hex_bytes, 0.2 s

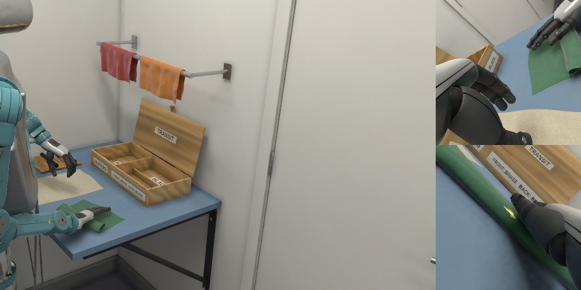R -372 915 1411, 19 91 38, 43 -42 80, 30, tips 55 103 75, 26 143 97, 4 154 102. L -527 787 1611, 14 99 -2, -98 14 17, 44, tips 15 -17 124, 21 -76 125, 4 -77 126. Base. Camera 1675, 3 36 93, 100 -9 0

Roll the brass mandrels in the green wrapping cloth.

7F182080F800800800AE281B7F480180080080080080080080080080080080080088B800800800800800800800800800800800800
